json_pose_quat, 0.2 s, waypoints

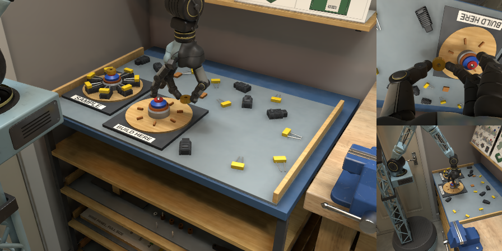R 547 -250 136, 0 0 -100, -2 100 0, 30, tips 0 -29 176, 30 95 176, 0 24 178, -30 102 174. Camera -413 -760 718, 75 39 -54, 46 -89 0
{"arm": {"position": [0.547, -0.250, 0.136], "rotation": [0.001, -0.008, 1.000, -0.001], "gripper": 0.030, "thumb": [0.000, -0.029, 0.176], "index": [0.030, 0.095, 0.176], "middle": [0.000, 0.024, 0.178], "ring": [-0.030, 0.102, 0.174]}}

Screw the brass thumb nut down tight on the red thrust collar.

{"arm": {"position": [0.553, -0.213, 0.135], "rotation": [0.001, -0.166, 0.986, 0.001], "gripper": 0.015, "thumb": [0.000, -0.021, 0.173], "index": [0.030, 0.094, 0.176], "middle": [0.000, 0.013, 0.174], "ring": [-0.030, 0.108, 0.169]}}
